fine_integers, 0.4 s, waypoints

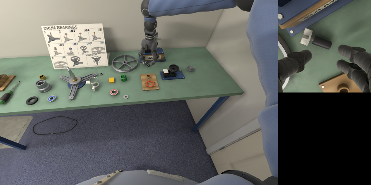R 896 -70 58, 0 0 -100, -45 -89 0, 46, tips 0 -35 177, 15 33 178, -15 34 178. Base. Camera 135 -4 605, 64 0 -77, 0 -100 0
89602,-7047,5768,-30519,7312,90,4584,0,-3489,17680,1517,3305,17806,-1517,3384,17794,0,0,0

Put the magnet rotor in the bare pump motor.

89621,-7128,5741,-31317,-1621,45,3289,0,-2756,17678,1517,2627,17805,-1517,2698,17792,3,6,1
